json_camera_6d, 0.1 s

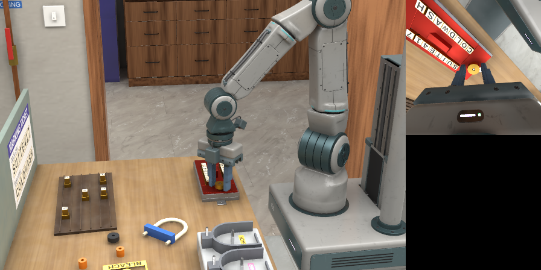R 44 128 1484, 1 92 39, 81 22 -54, 36. Base. Camera 737, 0 -92 -39
{"arm": {"position": [0.044, 0.128, 1.484], "rotation": [0.581, -0.317, 0.750, 0.814, 0.220, -0.537], "gripper": 0.036}, "base": [0.000, 0.000, 0.000]}

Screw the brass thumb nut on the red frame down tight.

{"arm": {"position": [0.044, 0.128, 1.484], "rotation": [0.573, -0.319, 0.755, 0.820, 0.218, -0.530], "gripper": 0.035}, "base": [0.000, 0.000, 0.000]}
